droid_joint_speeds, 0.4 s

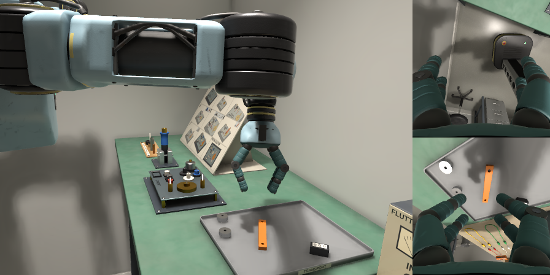R joints 90 46 -99 93 -91 98 -92, 462 -257 107, -20 -22 -95, 76 -65 -1, 43, tips 19 -29 131, 19 29 131, -19 29 131, -19 -29 131. L joints 118 103 -88 133 -73 115 -56, 281 382 273, 0 0 -100, 0 -100 0, 112, tips 19 66 131, 19 -66 131, -19 -66 131, -19 66 131. Torso joints 683. Base. Camera 11 -693 373, 57 78 -26, 81 -58 2

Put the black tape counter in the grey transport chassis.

[-0.15, 0.23, -0.01, -0.56, -0.07, -0.19, -0.40, 0.62, 0.000, 0.000, 0.000, 0.000, 0.000, 0.000, 0.000, 0.000, 0.000, 0.000, 0.000, 0.000, 0.00, 0.00, 0.00, 0.00, 0.00, 0.00, 0.00, 0.00, 0.000, 0.000, 0.000, 0.000, 0.000, 0.000, 0.000, 0.000, 0.000, 0.000, 0.000, 0.000, 0.000, 0.000, 0.000, 0.000]
